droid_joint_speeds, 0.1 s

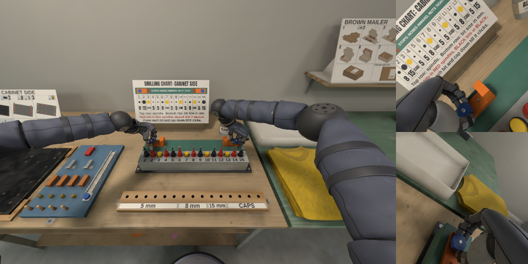R joints 95 16 -112 68 81 -104 144, 608 -197 102, 0 -1 -100, -9 -100 1, 20, tips 8 30 123, 24 65 125, 5 64 125, -10 43 56, -22 41 51. L joints 99 51 -114 98 65 -44 49, 611 234 103, 0 0 -100, -98 22 0, 20, tips 22 -29 124, 24 -66 125, 5 -64 125, -10 -43 56, -22 -42 51. Torso joints 661. Base. Camera 134 0 580, 75 0 -66, -1 -100 0

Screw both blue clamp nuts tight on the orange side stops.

[0.01, 0.03, 0.00, 0.03, 0.00, 0.00, 0.00, 0.78, 0.001, -0.021, 0.001, 0.002, 0.023, 0.002, 0.000, 0.020, -0.010, 0.000, 0.000, 0.000, 0.000, 0.000, 0.000, 0.01, 0.01, 0.00, 0.01, -0.01, -0.01, 0.01, 0.78, -0.007, 0.021, 0.000, 0.000, -0.012, 0.001, -0.001, -0.021, 0.001, 0.000, 0.000, 0.000, 0.000, 0.000, 0.000, 0.000, 0.000, 0.000, 0.00]
